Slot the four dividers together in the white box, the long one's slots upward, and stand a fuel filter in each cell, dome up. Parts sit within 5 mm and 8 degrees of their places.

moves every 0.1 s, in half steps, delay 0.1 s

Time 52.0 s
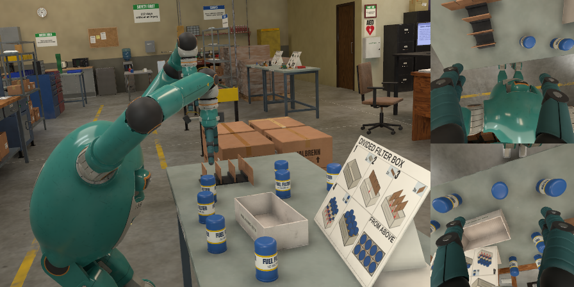C513 R492588590499600501503499600126t500425646i512574647m488574647e452544529 L475560665500600500498500400126t500575645i512426647m488426647e454529732

hold
R500492500e506506498 L498494501e511504500
R498476501499500498500e516512497 L496478500499500498500e524506496
R498460501e519506498 L496460500e529498492
R498448501501500497500e518498501 L496448500501500497500e525488487
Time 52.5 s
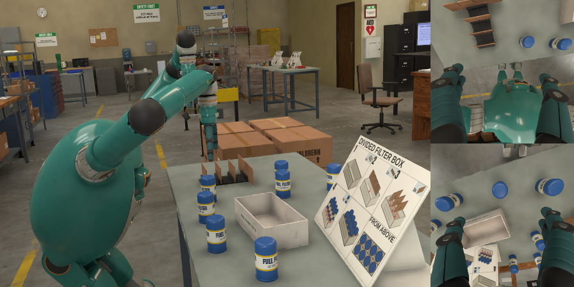C513 R492583590500600501503499600126t500425646i512574647m488574647e455546529 L474555665501600500498500400126t500575645i512426647m488426647e457529731

R498442501e512488503 L496446500e516478487
R496450500499500498500e505480507 L496452500e503468492
R498454501e499474507 L498454501500500500500e489460496
R500462500e497476508 L498460501e486460497
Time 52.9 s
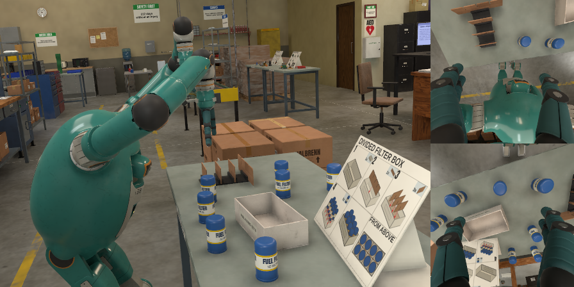C513 R491572590502600501503499600126t500425646i512574647m488574647e456543529 L473544665502600500498500400126t500575645i512426647m488426647e459525729

R500462500500500500500e496480511 L500462500500500500500e483462496
R503464501e495482513 L504464498e481460495
R504480500501500502500e494492516 L508480499501500502500e478466499
R507500501500500504500e499510513 L513498499500500504500e484480498
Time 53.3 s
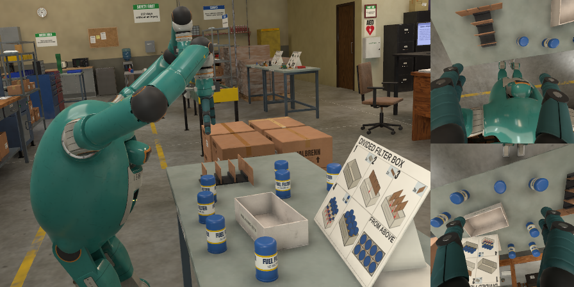C513 R491564590502600501503499600126t500425646i512574647m488574647e455538532 L473536665502600500498500400126t500575645i512426647m488426647e455516728

R506512499500500504500e508518508 L512508502500500504500e497500499
R506514499
hold
hold
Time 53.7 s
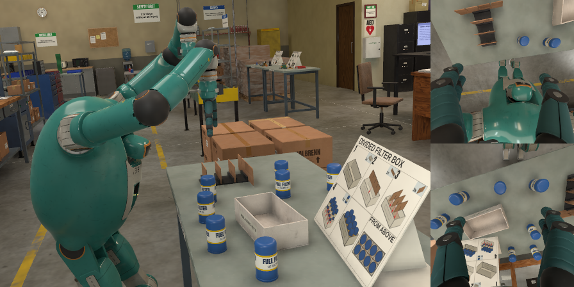C513 R493566590499600501503499600126t500425646i512574647m488574647e456541534 L475537666499600500498500400126t500575645i512426647m488426647e454514728

hold
B506500498
L502500499 B519500493
B535499487
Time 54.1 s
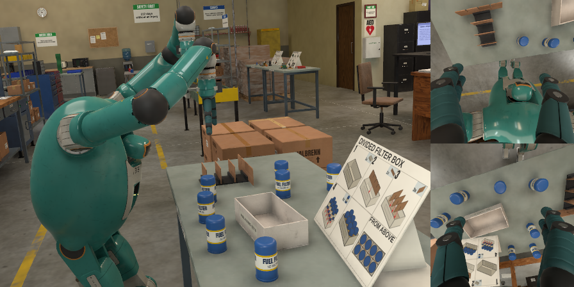C513 R493565590500600501503499600126t500425646i512574647m488574647e457540534 L475537665500600500498500400126t500575645i512426647m488426647e455514728

B547498482
B554498479
B553498480
B546499482
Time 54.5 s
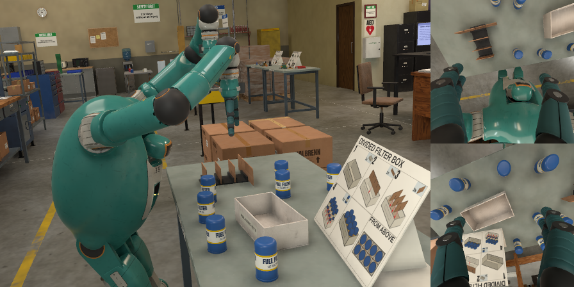C513 R512566582499600501509499600126t500425646i512574647m488574647e470540529 L499537658500600500492500400126t500575645i512426647m488426647e477514723

B534499487
B518499493
hold
hold
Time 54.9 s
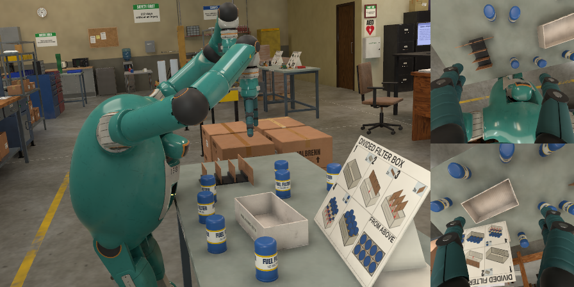C513 R523566577499600501512499599126t500425646i512574647m488574647e481540525 L513537654499600500489500401126t500575645i512426647m488426647e496514718

hold
hold
hold
hold
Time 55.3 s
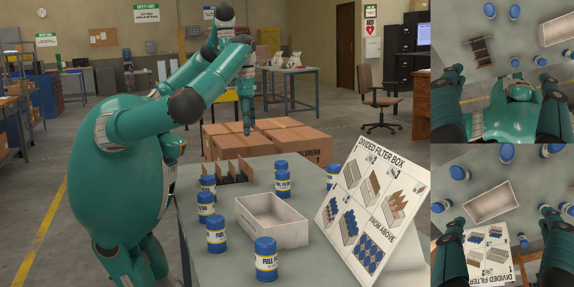C513 R521565578500600501512499599126t500425646i512574647m488574647e480540525 L511537654500600500489500401126t500575645i512426647m488426647e495514718

hold
hold
hold
Rt500501500i500499500m500499500 L503502501500498500500t500499500i500501500m500501500
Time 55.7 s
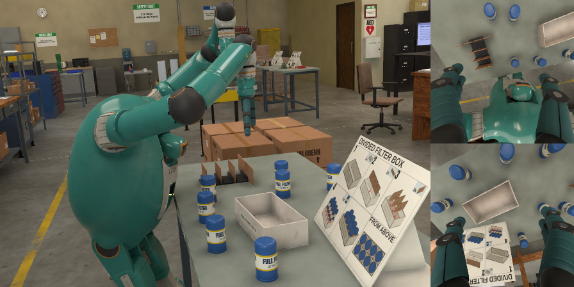C513 R521565578500600501512499599126t500425646i512574647m488574647e480540525 L511537654500600500489500401126t500575645i512426647m488426647e496514718

Rt500509500i500491500m500491500 L503514512500490500500t500491500i500509500m500509500e489498520
Rt500512500i500488500m500488500 L503530527502480499500t500488500i500512500m500512500e477494538
Rt500511500i500489500m500489500 L501540539502470499500t500489500i500511500m500511500e468492551
Rt500508499i500490499m500490499 L504548544501464502500t500491500i500511500m500511500e473500549
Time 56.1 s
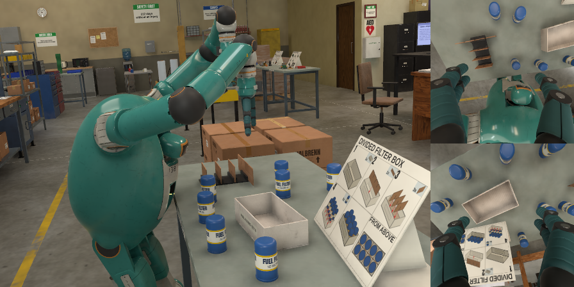C513 R521565578500600501512499599112t500435646i512564647m488564647e480540525 L512541658500600501500501400112t500565646i512436647m488436647e493513722

Rt500507500i500489500m500489500 L506548545500464500500t500493500i500511500m500511500
Rt500506500i500489500m500489500 L506548545500464500500t500494500i500511500m500511500
Rt500506500i500488500m500488500 L506548543502462499500t500494500i500511500m500511500
Rt500507500i500489500m500489500 L505550546503462501500t500494500i500511500m500511500
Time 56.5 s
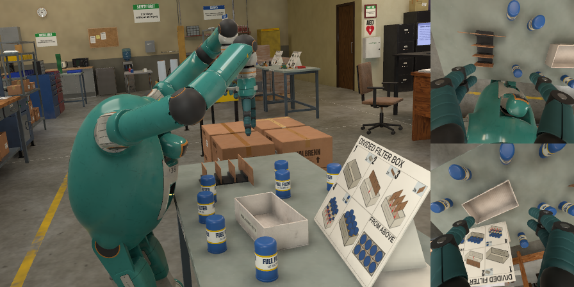C513 R522565578500600501512499599091t500443646i512551647m488551647e480540525 L513552668500600501527501404091t500557646i512448647m488448647e488515733

Rt500508500i500489500m500489500 L505550546501464502500t500493500i500511500m500511500
Rt500508500i500488500m500488500 L506550545501464502500t500492500i500511500m500511500
Rt500509500i500488500m500488500 L506550545503464501500t500491500i500512500m500512500
Rt500509500i500488500m500488500 L506548545503464501500t500491500i500512500m500512500
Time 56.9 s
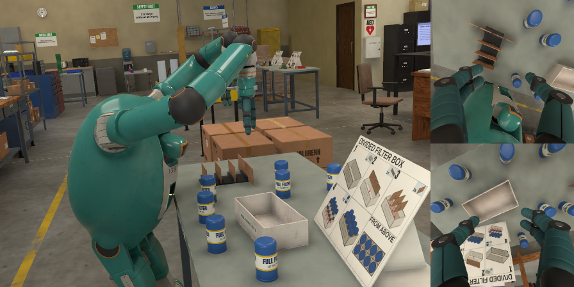C513 R521565578500600501512499599069t500452646i512538647m488538647e480540525 L514563678498600502552503415070t500549646i512461647m488461647e485520742

Rt500509500i500488500m500488500 L506548545500464500500t500491500i500512500m500512500
Rt500510500i500488500m500488500 L506550545500462500500t500491500i500513500m500513500
Rt500512500i500494500m500494500 L505550546503462501500t500489500i500507500m500507500
Rt500512500i500494500m500494500 L506550545503464501500t500488500i500506500m500506500e475514528
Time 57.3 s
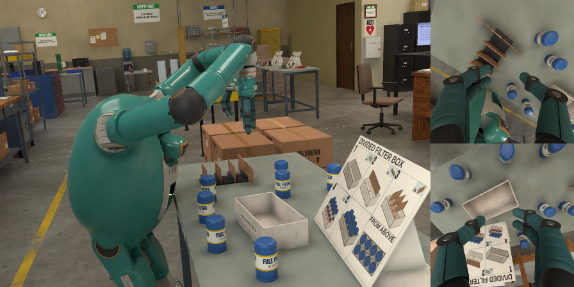C513 R521565578500600501512499599041t500465646i512523647m488523647e480540525 L515575689497600503576504436043t500536646i512476647m488476647e479527751

Rt500513500 L506550543501464502500t500487500i500504500m500504500
Rt500503499i500496499m500496499 L506548543501464502500t500493499i500502499m500502499
Rt500512496i500489497m500489497 L506550545501464502500t500492498i500508498m500508498
Rt500503499i500498499m500498499 L506550545500464500500t500496500i500501500m500501500
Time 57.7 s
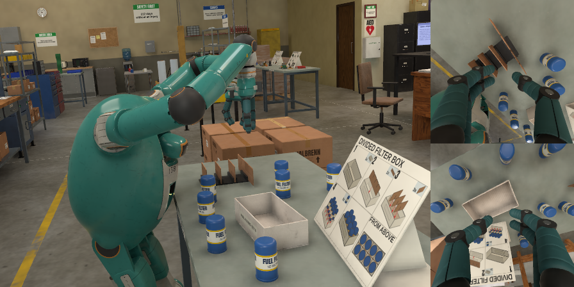C513 R521565578500600501512499599028t500474645i512520646m488520646e480540525 L516585697495600502589506455028t500525646i512480647m488480647e475529755

Rt500512497i500493498m500493498 L506550545500464500500t500492498i500505499m500505499
Rt500499502i500504502m500504502 L504550544501462502500t500485495i500510497m500510497
Rt500502500i500499500m500499500 L506550543501462502500t500499500i500498500m500498500
Rt500497502i500505501m500505501 L508552543501464502500t500504502
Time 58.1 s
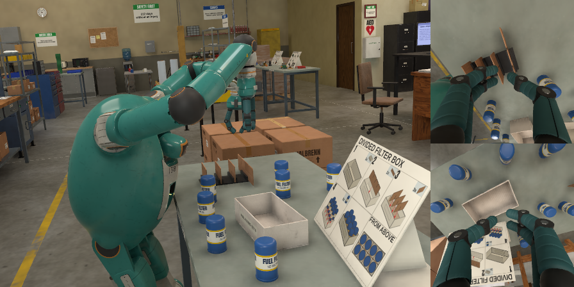C513 R521565578500600501512499599018t500481644i512516646m488516646e480540525 L517597708493600501599507485008t500513642i512488645m488488645e469535761

Rt500498501 L505554541501464502500i500493502m500493502
L504556540500464500500
L504556535500468500500
L505556531500474500500
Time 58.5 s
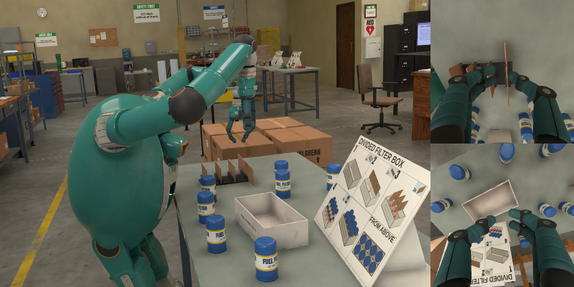C513 R521565578500600501512499599022t500480645i512519646m488519646e480540525 L518609717492600499599508511022t500520646i512481646m488481646e466538764

L504546520500484500500
L502532510
L501518502
L500510500
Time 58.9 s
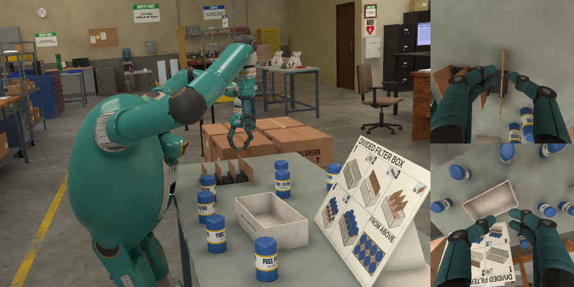C513 R521565578500600501512499599023t500480645i512519646m488519646e480540525 L519617720492600498598508519022t500521646i512481646m488481646e466540764

hold
hold
hold
L498512501t500497500i500501500m500501500
L495524504t500494498i500504499m500504499
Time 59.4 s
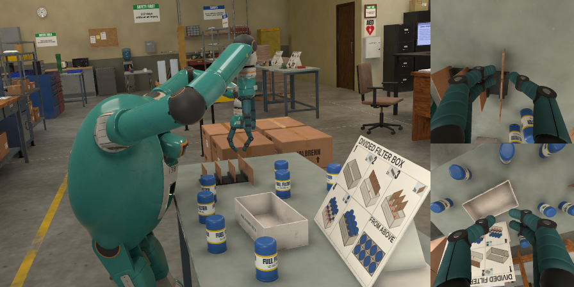C513 R521565578500600501512499599023t500480645i512519646m488519646e480540525 L519617720492600499598508518022t500521646i512481646m488481646e466540764

L497532503501500502500t500495500i500505500m500505500
L499534503t500496500
L500534500t500497501i500504501m500504501
L498528501t500496500i500504500m500504500
